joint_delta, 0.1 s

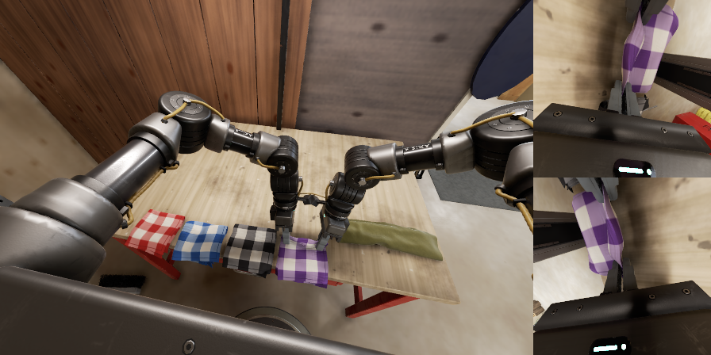R joints 92 15 -126 101 -48 20 86, 389 -104 846, -41 15 -90, 91 3 -41, 5. L joints 84 3 -113 89 -60 20 87, 389 0 846, -41 -14 -90, -91 3 42, 4. Torso joints 767. Base. Camera 126 14 1458, 63 12 -77, 18 -98 0

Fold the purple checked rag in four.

R498500500500499498500502 L499500499497500503498496 B500500500
